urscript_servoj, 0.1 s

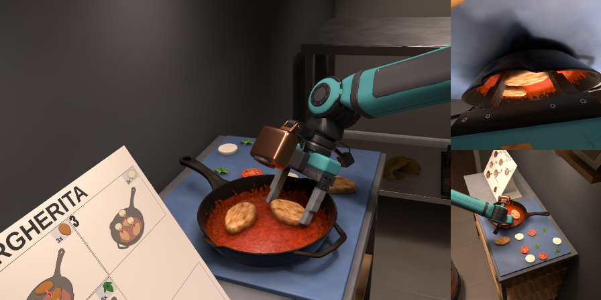R joints 5 8 106 39 68 -101, 729 75 36, 10 57 -82, -99 16 0, 85. Camera 294 636 518, 66 -61 -44, -71 -70 -8
servoj([0.0807, 0.1372, 1.8527, 0.6735, 1.1808, -1.7621])
rq_move(57)

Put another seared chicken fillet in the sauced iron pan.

servoj([0.0822, 0.1383, 1.8517, 0.6732, 1.1823, -1.7628])
rq_move(30)
